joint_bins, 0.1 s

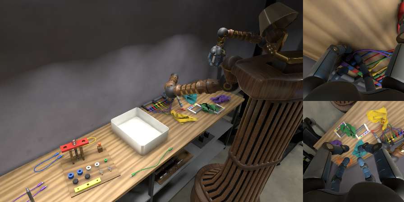R joints 22 105 -76 108 108 -98 54, 547 47 486, 0 0 -100, 81 58 0, 44, tips 0 -32 178, 31 0 179, 0 31 178, -32 0 179. L joints 47 62 -90 77 60 -86 58, 748 342 19, -2 6 -100, -89 -46 -1, 163, tips 0 148 155, 20 1 179, 0 -34 132, -16 0 178. Torso joints 399. Base. Camera -899 1093 1170, 80 -26 -54, -28 -96 5

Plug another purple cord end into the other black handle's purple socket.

128 128 128 128 128 128 128 57 128 128 128 128 128 128 128 128 128 128 128 128 128 128 128 129 128 128 128 213 128 128 128 125 129 128 128 128 128 130 128 128 128 128 128 128
